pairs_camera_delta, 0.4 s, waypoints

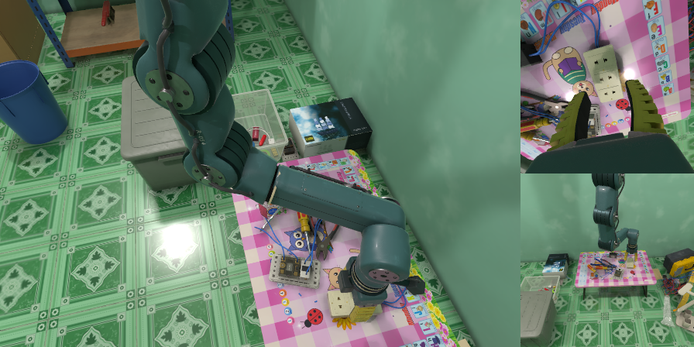R 196 261 690, 2 58 81, 7 81 -58, 61. Base. Camera 1049, -2 -58 -81

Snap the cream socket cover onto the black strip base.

position x=-8 y=+20 z=+26 grip=-1 | base forward=+0 left=+0 turn_left=+0.0
